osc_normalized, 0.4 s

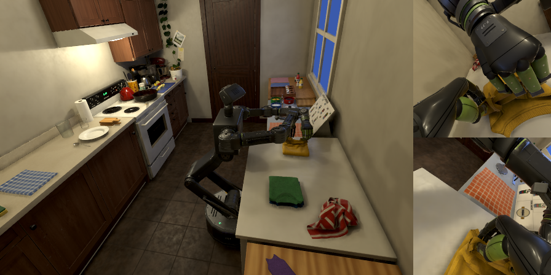R 432 187 886, -3 -26 -97, 5 96 -26, 2, tips 16 42 122, 20 59 125, 4 59 124, -12 55 122, -28 57 109. L 553 186 884, 1 -39 -92, -5 92 -39, 0, tips 16 -44 122, 20 -60 126, 4 -58 125, -12 -53 122, -28 -55 109. Base. Camera 298 -1379 1795, -27 83 -49, 96 25 -11

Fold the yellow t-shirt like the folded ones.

[0.000, 0.012, -0.100, -0.023, 0.001, -0.013, 1.00, 0.000, 0.000, 0.000, 0.000, 0.000, 0.000, 0.000, 0.000, 0.000, 0.000, 0.000, 0.000, 0.000, 0.000, 0.000, -0.004, 0.009, -0.097, -0.017, 0.000, 0.001, 1.00, 0.000, 0.000, 0.000, 0.000, 0.000, 0.000, 0.000, 0.000, 0.000, 0.000, 0.000, 0.000, 0.000, 0.000, 0.000, 0.000, 0.000, 0.000]
